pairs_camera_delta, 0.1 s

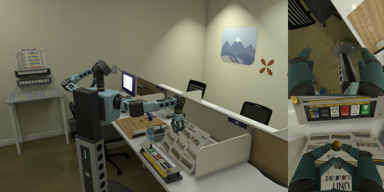R 238 241 1521, 2 96 29, -38 -27 89, 18, tips 19 -16 131, 19 18 131, -19 6 127, -19 -6 127. L -458 -50 2117, 2 96 29, 97 6 -25, 112, tips 19 66 131, 19 -66 131, -19 -66 131, -19 66 131. Base. Camera 1672, -2 -96 -28

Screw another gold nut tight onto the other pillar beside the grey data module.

R: position x=+1 y=+74 z=-59 rotation rx=-1.0 ry=-17.1 rz=-5.4 grip=-15 thumb thumb_x=+0 thumb_y=+11 thumb_z=-4 index index_x=+0 index_y=-20 index_z=-8 middle middle_x=+0 middle_y=-6 middle_z=-3 ring ring_x=+0 ring_y=+7 ring_z=-3 | L: position x=+0 y=+0 z=+0 rotation rx=+0.1 ry=+0.0 rz=+0.0 | base forward=+0 left=+0 turn_left=+0.0
